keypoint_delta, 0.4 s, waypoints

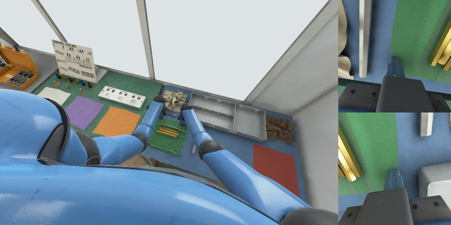R 107 883 419, 0 100 0, 32 0 95, 0. L -62 883 480, 0 100 1, -31 1 -95, 0. Base. Camera 896, 0 86 51, 100 0 0

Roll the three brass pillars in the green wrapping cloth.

R500499499499501494501501503 L500498501500501498500501498 B500500500
